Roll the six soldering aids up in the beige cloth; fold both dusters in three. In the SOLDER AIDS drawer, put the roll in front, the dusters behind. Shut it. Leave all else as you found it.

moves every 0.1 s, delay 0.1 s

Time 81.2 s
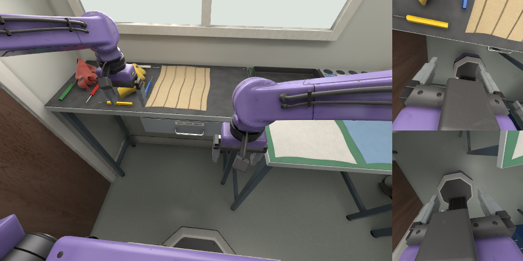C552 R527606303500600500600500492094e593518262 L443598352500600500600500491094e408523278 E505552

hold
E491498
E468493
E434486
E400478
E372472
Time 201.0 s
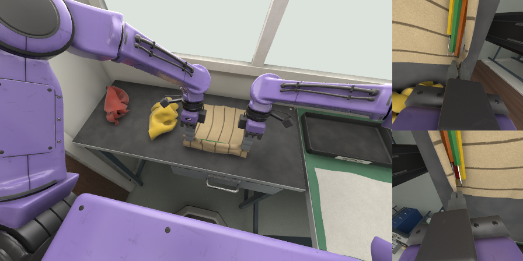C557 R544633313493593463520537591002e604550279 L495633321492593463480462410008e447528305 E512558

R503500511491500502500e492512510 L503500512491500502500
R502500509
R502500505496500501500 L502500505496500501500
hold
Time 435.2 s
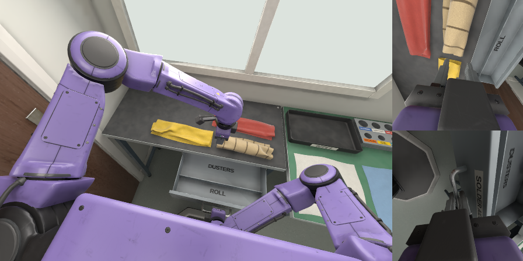C557 R522697266508591540519459589010e588616277 L525650332501600509479509403040e453552316 E512558

R496500495498502503500
R495500491497502503500
R495500491
R496500494498502503500
hold
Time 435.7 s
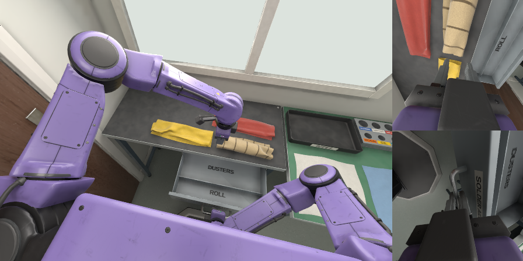C557 R521697264508592538519461590010e588617276 L525650332501600509479509403040e453552316 E512558

hold
hold
R496500496498502503500
R495500492497502503500
R495500492
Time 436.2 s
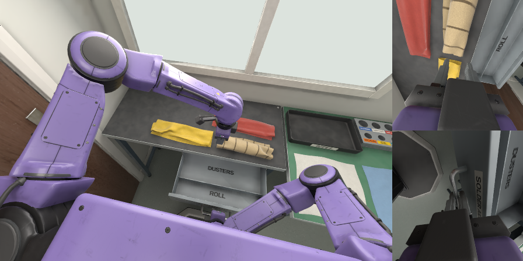C557 R521697263508593536520463591010e588617276 L525650332501600509479509403040e453552316 E512558

R495500495
hold
hold
hold
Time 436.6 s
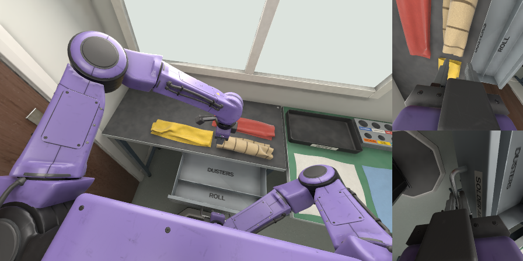C557 R521697261508594534520465592010e587617276 L525650332501600509479509403040e453552316 E512558

R495501496499503503500
R494501492498503504500
R494501491
hold
R495501498499502503504
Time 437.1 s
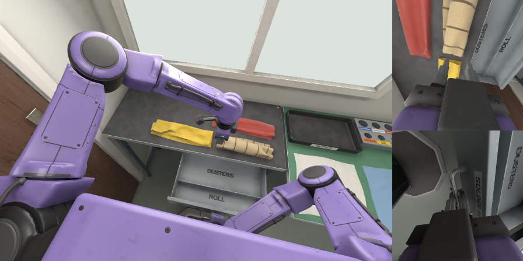C557 R520697259507594533520467592010e587618276 L525650332501600509479509403040e453552317 E512558

hold
hold
hold
hold
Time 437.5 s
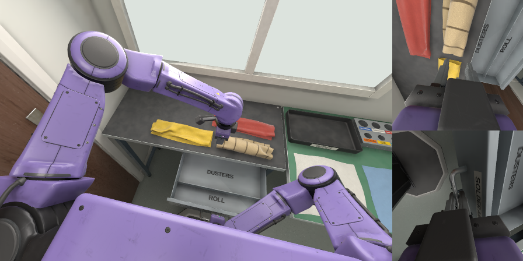C557 R520697258507595532521467592010e587618276 L525650332501600509479509403040e453552317 E512558

hold
R495501497499502502500
R494501493498502503500
R494501492e501504496
R495501495498502503500e502503496
hold
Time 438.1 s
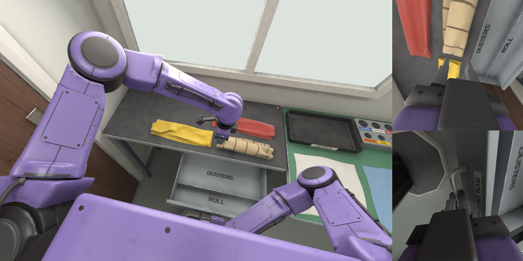C557 R520697256506595530521469593010e587618275 L525650332501600509479509403040e453552316 E512558

hold
hold
R495501496499501502500
R494501492497501502500
R494501491
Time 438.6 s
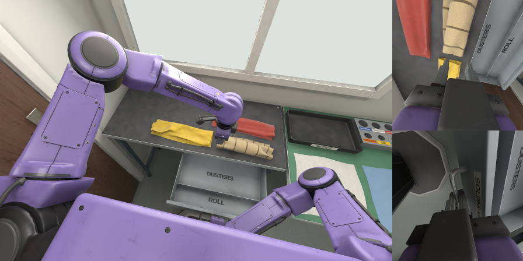C557 R519697255506595529520470593010e587619275 L525650332501600509479509403040e453552316 E512558

hold
hold
hold
hold
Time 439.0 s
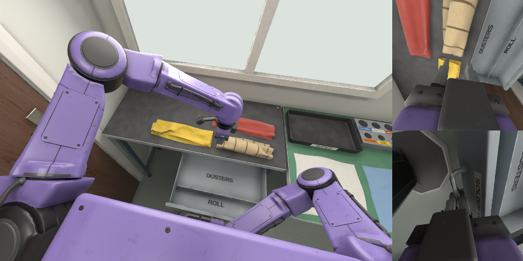C557 R519697253506596527520472594010e587619275 L525650332501600509479509403040e453552316 E512558

R496500501500502502512
hold
hold
hold
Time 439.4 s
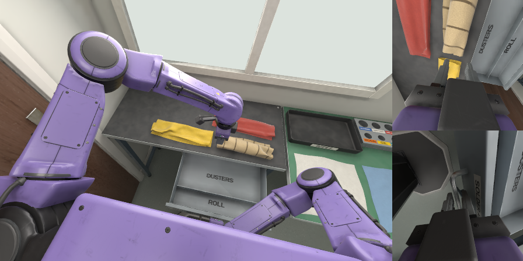C557 R519697253505596527522473594022e587619275 L526650332501600509479509403040e454552316 E512558

hold
hold
R499495498499501501500
R499484496498501501500
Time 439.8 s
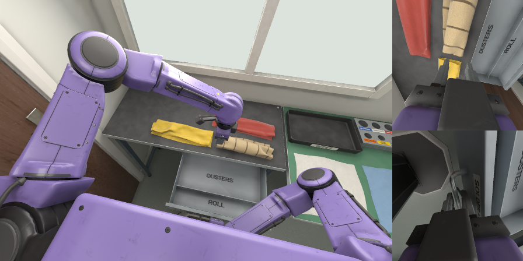C557 R518697253505596527522473594022e587619275 L526650332501600509479509403040e454552316 E512558

R499476495494501502500e510491503
R500474496488500503500e517484505
R500476498482500504500e522478505
R500479500478499505500e525474505
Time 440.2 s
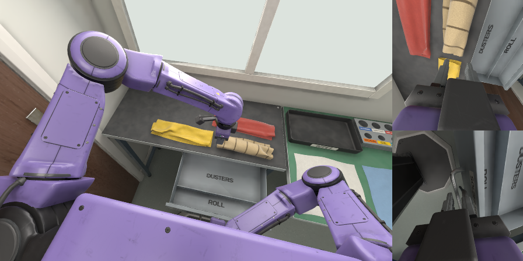C557 R518688252502599513523487596022e592615276 L526650332501600509479510403040e454552316 E512558

R500478503477499506500e526473503
R501476504477499507500e527472501
R502474507477500506500e526474499
R504474510478500506500
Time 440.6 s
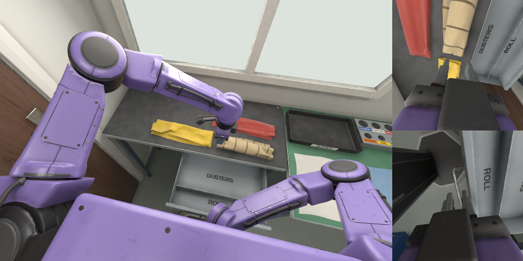C557 R519682253496600491522509597022e600606277 L526650332501600509479509403040e454552316 E512558

R510477520484500504504
R519482535493500502500
R528486548501500500507e527475489
R534488555506500499500e528475486
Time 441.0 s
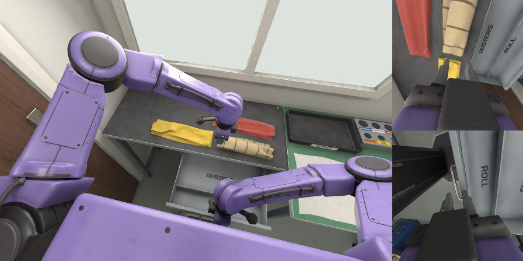C557 R523675262493598479522522595029e608598275 L526650332501600509479509403040e454552316 E512558

R538487554508500498503e529477482
R542484551508500498500e528475480
R545480547507500498503e528473477
R547476542505501498500e528474473
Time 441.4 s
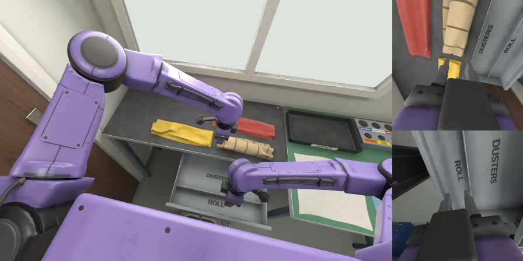C557 R536671279494599487522514597035e617590269 L526650332501600509479509403040e454552316 E512558

R548473539504501498504e526474472
R549472537504500498500e524478470
R549473537504500498503
R549474538505500499500
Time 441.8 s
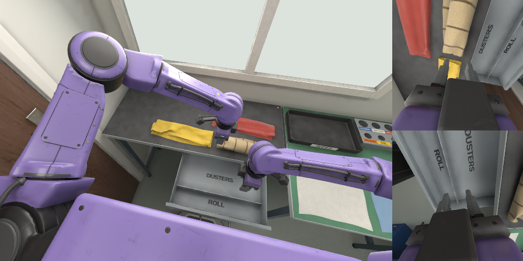C557 R553661293496600492523508597042e625582260 L525650332501600509479509403040e454552316 E512558

R547478538504500499500
R545484538504500499500
R542489538503500499500
R541493539503500499500e503497493
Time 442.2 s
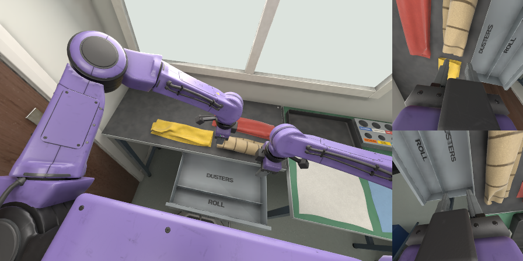C557 R565656303496600496523505597042e629578253 L525650332501600509479510403040e454552316 E512558

R539496539503500499500e501500497
R539497539503500499500e501501498
R533498532503500499500e500500500
R521498521e500501500
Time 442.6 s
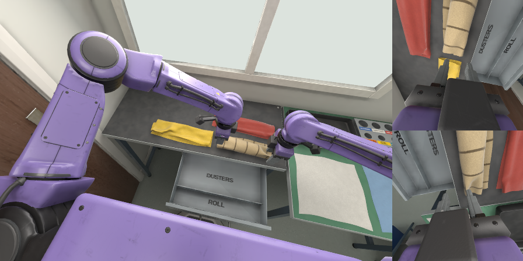C557 R579655317497600499523501597042e629578253 L525650332501600509479509403040e454552316 E512558

hold
hold
R500500500
hold
R500501500 L500502500
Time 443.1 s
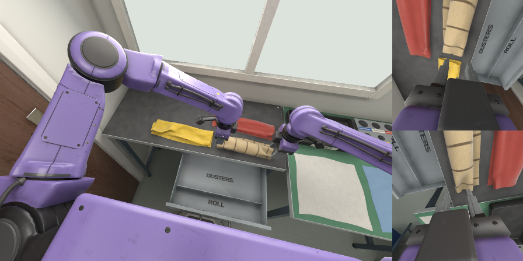C557 R580655318497600500523501597042e629578253 L526650332501600509479509403040e454552316 E512558

R500506500500500499500 L502510499498500500500
R499512501500500498500 L504520498495500501500
R498518501500499498500 L506529497493500501500
R498520502500499498500 L507532498493501501500
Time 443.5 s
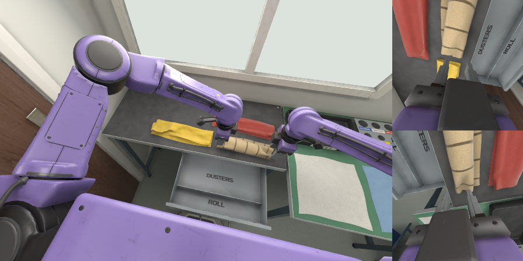C557 R580657319499600500523500597042e629579254 L527655331501600505479505402040e456556317 E512558

R499520501500499498500 L505529498494501501500
R500519501 L503525498
R500518500 L502520498e505519502
R499517499 L501518499e504514501
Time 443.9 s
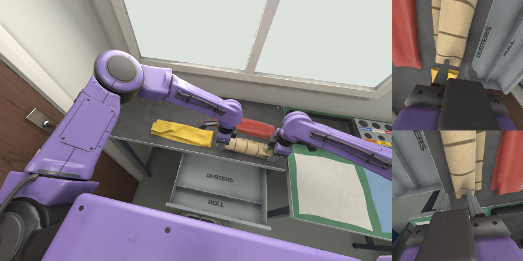C557 R580664319501600500522500598042e627581256 L528664331500600500478500402040e459563318 E512558

R500517500 L500517500e503513501
R500516500 L500516500e504510500
R500511500 L500512500e502507500
Le502504500
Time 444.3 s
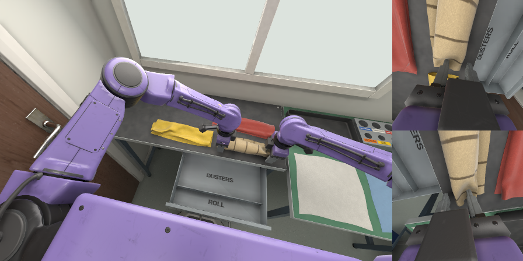C557 R580669319501600500522500598042e627583257 L528668331500600500479500402040e460566318 E512558

R500502500
R500501500
hold
hold
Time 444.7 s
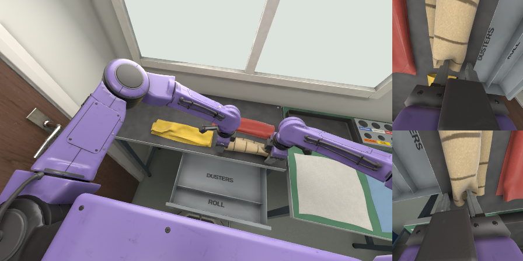C557 R580669319501600500522500598042e627583257 L528669331500600501479501402040e460567318 E512558

R500502500503500500500 L500503500502500500500
R500504501505499500496 L499505500504499499496
R500504501505499500500 L500505501
R500502502503499500492 L500504501503500499496
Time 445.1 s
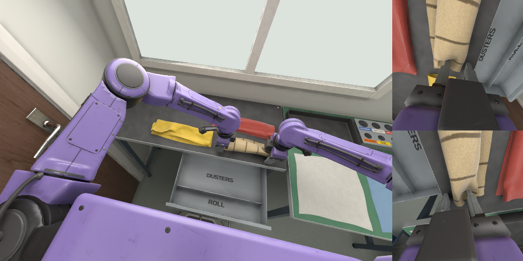C557 R579670319501600505521495598034e627584256 L528670331501600504479504402033e460566318 E512558

R500501503 L500502502501500500500
R501501503500500500495 L500502502500500500496
R501501504 L500502503
R501500503500500500495 L500502503499500501495
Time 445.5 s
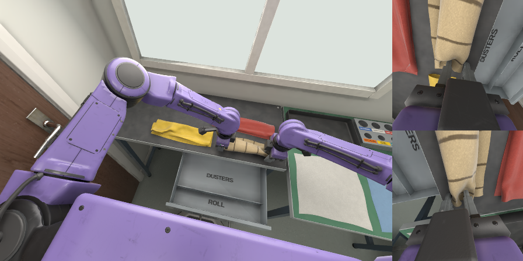C557 R580670320501600505521495598024e627584256 L529670332502600505479505402024e461566318 E512558

R501500504 L500502503
R501500504500500500496 L500502503500500501496
R501501504 L500502503500500500500
R501501504500500500496 L500502503500500500496
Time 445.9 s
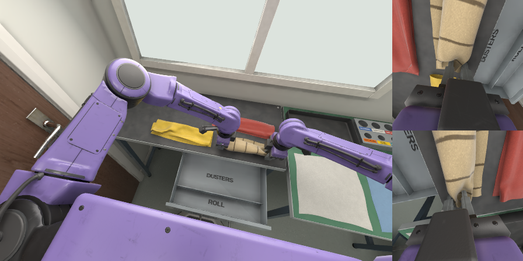C557 R580670321500600505521495598020e627584257 L529670333501600505479505402020e461566318 E512558

L500502504
R501501503500500499496 L500502504500500500495
R501500504 L500502504
R501501505500500500494 L500503505500500500493
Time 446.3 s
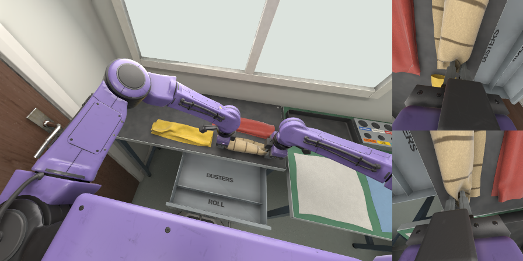C557 R580670322501600505521495598013e627584258 L529670334501600505479505402013e461566318 E512558

R501501506500500500494 L500503507500500501493
R503503507 L500503508
hold
L500503506
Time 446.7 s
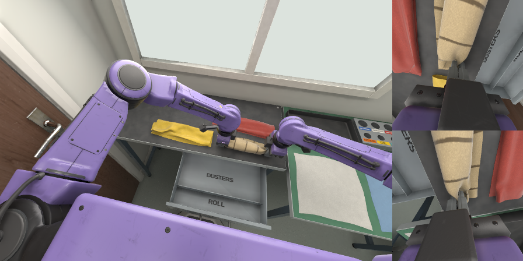C557 R580670324500600505521495598007e626584259 L529670335501600505479505402006e461567319 E512558

L499503504500499500500
hold
hold
hold
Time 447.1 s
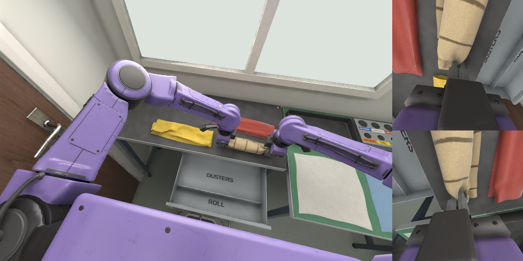C557 R580670324501600506521495598007e626584259 L529670335502600505479505402006e461567319 E512558

hold
hold
hold
hold
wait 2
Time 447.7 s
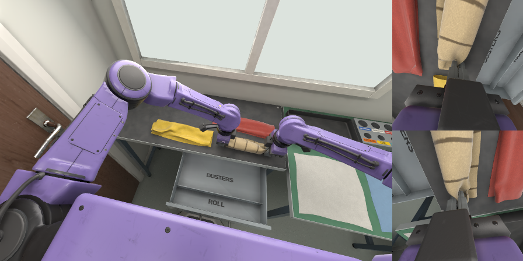C557 R580670324501600506521494598007e626584259 L529670335502600505479505402006e461567319 E512558

hold
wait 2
R502500502 L499500503500500501500
R502497502499501499500 L499497504
R502494503 L499495504
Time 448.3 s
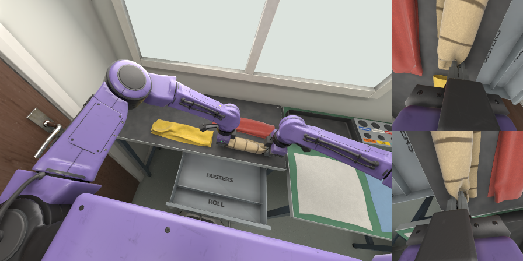C557 R580669324501600505521495598007e626583259 L529669335501600504479505402006e461567318 E512558

R501493502e500500500 L499493504500500501490e497499501
R500492502499500500500 L499493502
R500491500499500500500 L499492502
R500491500 L500492500499500501500
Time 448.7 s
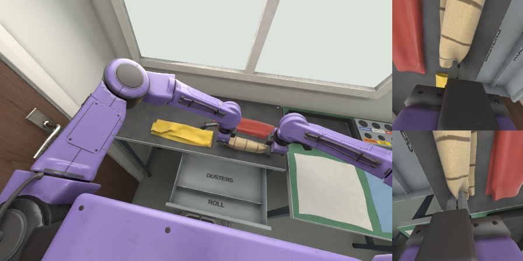C557 R580667324501600504521496598007e626583258 L529667336501600504479504402004e460566318 E512558

R500490500499500500500 L500491501
R500490500 L500491500
R500490500 L500490500
R500489500499500500500 L500489499499500500500
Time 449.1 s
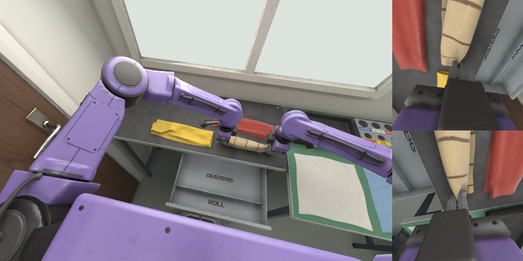C557 R581664324501600503521496598007e626582258 L529664336500600504479503402004e460565318 E512558

R500488500 L500488499
R499487499498500500500 L500487499
R499487499 L499487498498500501500
R499487499 L499487498
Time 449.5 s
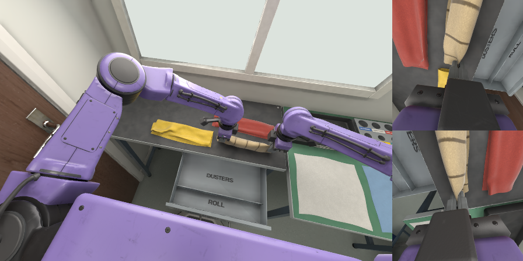C557 R580660324501600502521498598007e627580258 L529661336500600503479503402004e459562318 E512558

R499487499499500500500 L499487498
R500487499 L499487498
R500486499499500500500 L500487499499500500500
R500487499499500501500 L500487499
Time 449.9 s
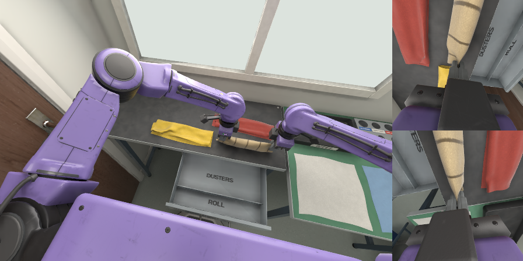C557 R580656324501600501521499598007e627578257 L529657335499600501479501402004e458560318 E512558

R499488499498500501500 L500487499498500500500
R500491499
hold
hold
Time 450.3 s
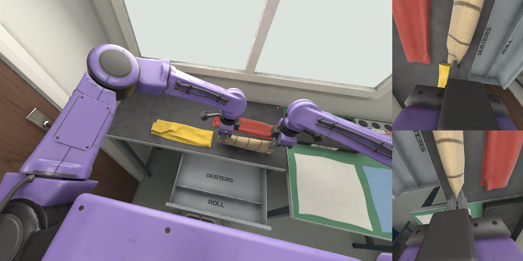C557 R580653323500600500521500598007e627577257 L529653335499600500479500402004e457558317 E512558

L500499500
hold
hold
hold
